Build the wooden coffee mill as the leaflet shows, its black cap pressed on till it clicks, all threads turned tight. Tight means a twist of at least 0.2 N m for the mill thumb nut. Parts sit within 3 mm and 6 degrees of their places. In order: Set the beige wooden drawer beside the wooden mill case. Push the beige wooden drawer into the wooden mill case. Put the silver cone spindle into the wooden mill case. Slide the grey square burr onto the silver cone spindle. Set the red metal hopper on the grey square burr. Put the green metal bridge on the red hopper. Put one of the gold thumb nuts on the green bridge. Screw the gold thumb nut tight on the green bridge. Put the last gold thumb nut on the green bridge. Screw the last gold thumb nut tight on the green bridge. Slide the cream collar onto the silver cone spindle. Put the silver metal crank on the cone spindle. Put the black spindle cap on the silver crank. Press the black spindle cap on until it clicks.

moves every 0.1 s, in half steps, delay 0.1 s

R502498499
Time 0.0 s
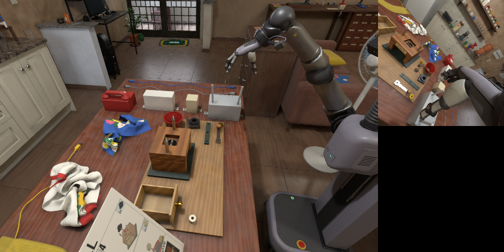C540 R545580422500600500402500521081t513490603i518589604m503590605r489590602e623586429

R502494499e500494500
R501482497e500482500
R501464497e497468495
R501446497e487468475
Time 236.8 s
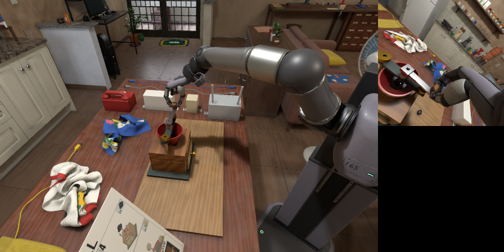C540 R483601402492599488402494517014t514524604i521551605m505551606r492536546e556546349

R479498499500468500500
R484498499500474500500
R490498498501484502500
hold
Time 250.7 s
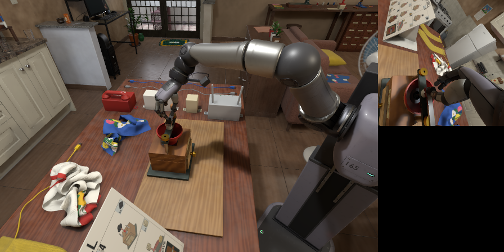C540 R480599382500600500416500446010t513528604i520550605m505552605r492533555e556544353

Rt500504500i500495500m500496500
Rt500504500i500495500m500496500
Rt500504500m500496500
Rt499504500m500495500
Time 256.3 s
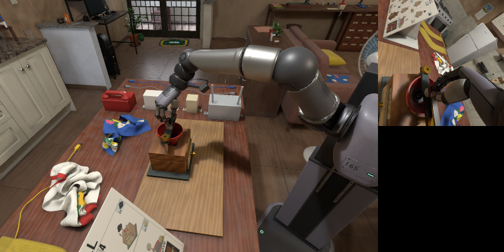C540 R480604382500600500416500446013t513525605i521549606m506553605r492534556e555546352

Rt501513496i499497498m499494498r500500498
Rr500500497
Rt501510497i499496499
R504494498i499495499r500500498
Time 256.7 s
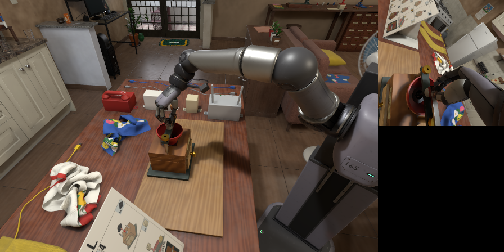C540 R480604382500600500416500446010t513528604i520549605m505552605r492534553e555546352

R504492498t500509497r500500498
R502490499
R502490499r500500498
hold
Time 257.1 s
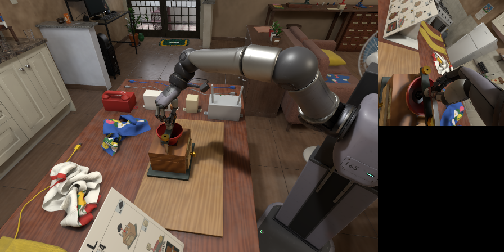C540 R480603382500600500416500446010t513528604i520549606m505552605r492534551e555546352

Rr500500498
R504494498t501511497m500494498r500501498
Rt501513496i498495498
Rt501514496i498494498m500493498r500501499
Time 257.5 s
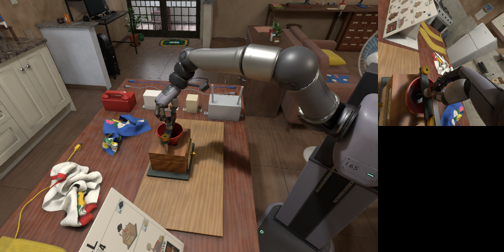C540 R480603382500600500416500446010t513528604i520549605m505552605r492534549e555546352

Rm500493497r500501499
hold
Rr500501499
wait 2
R503496501500504500500
R503496501500506500500
R502498499
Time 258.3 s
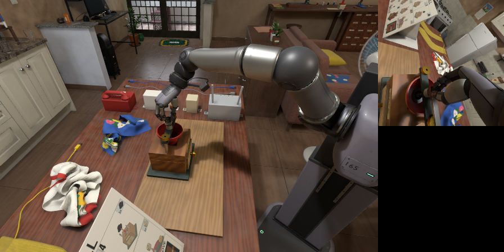C540 R480603382500600500416500446010t513528605i520549605m505551605r492536547e555546352

R504502498
R504504498
R502504499
hold
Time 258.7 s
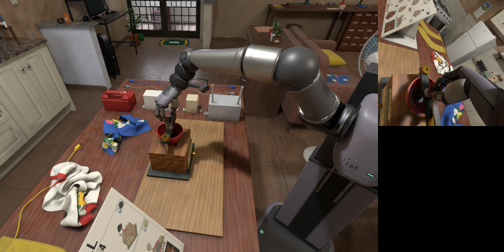C540 R480603382500600500415500448010t513528605i520549605m505551605r492536547e555546351

hold
hold
hold
hold
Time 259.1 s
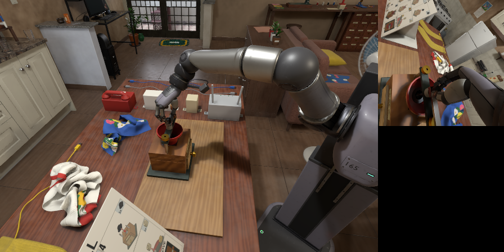C540 R480604382500600500415500448010t513528605i520549605m505551605r492536547e555546351

hold
hold
hold
Rt500511496i499495498m500495498
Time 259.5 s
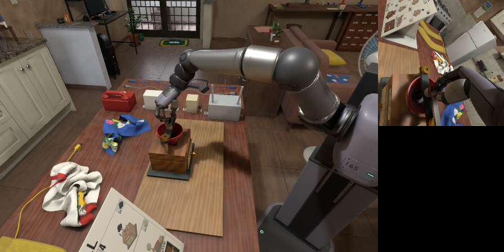C540 R480604382500600500415500448010t513528605i520549605m505551605r492536547e555546351

Rt500504499i500498499m500498499
Rt500499500i500501500m500501500
Rt500498500i500502500m500502500
Rt500497500i500503500m500503500
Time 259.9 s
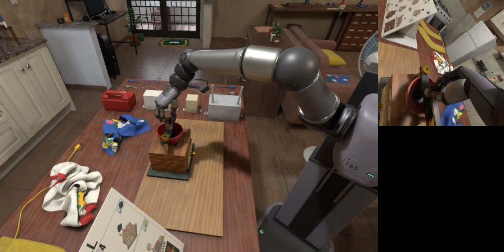C540 R480604382500600500415500448013t512526605i520550606m505553606r492536547e555546351

Rt500496500i500504500m500504500
Rt500491500i500512500m500510500r500499503
Rt500484500i500519500m500517500r500499504
Rm500513500r500499504
